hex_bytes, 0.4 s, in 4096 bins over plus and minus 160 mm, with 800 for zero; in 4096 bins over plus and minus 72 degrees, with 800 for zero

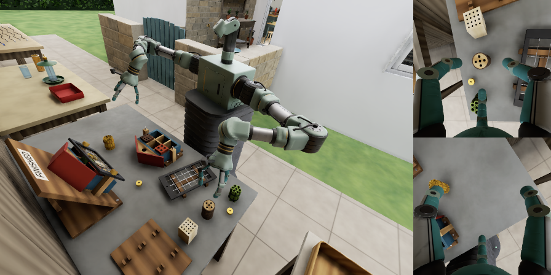R -420 539 968, -41 88 -22, 17 31 93, 142, tips 0 -82 147, 71 41 147, -71 41 147. L 92 597 434, -18 89 -42, -92 0 39, 83, tips 0 50 146, 42 -25 146, -42 -25 146. Base. Camera 738, 7 63 77, 99 -11 0

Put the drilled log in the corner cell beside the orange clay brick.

8027FD8048008008000008008008008008008008008008007F57F18037FF7FE8066AB800800800800800800800800800800800800
